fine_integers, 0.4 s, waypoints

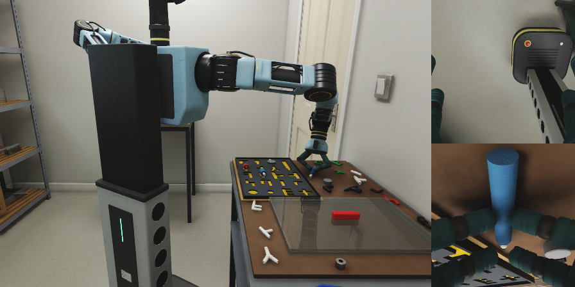R 392 -448 21, -41 -1 -91, 2 -100 0, 8, tips 19 -12 109, 19 13 109, -19 12 109, -19 -12 109. L 368 299 254, 0 0 -100, 0 -100 0, 112, tips 19 66 131, 19 -66 131, -19 -66 131, -19 66 131. Base. Camera -645 -620 430, 83 49 -29, 51 -86 1
39220,-44808,2087,30655,371,-6526,833,1856,-1201,10901,1857,1252,10896,-1857,1218,10892,-1857,-1209,10873,36821,29901,25386,31409,-1,-32,11170,1856,6612,13103,1857,-6614,13101,-1857,-6614,13101,-1857,6615,13100,0,0,0

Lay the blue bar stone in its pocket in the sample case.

39224,-44811,2083,30655,371,-6526,870,1856,-1139,10876,1857,1311,10950,-1857,579,10891,-1857,-570,10872,36835,29902,25382,31406,-1,-15,11170,1856,6612,13103,1857,-6614,13101,-1857,-6614,13101,-1857,6615,13100,1,-1,0
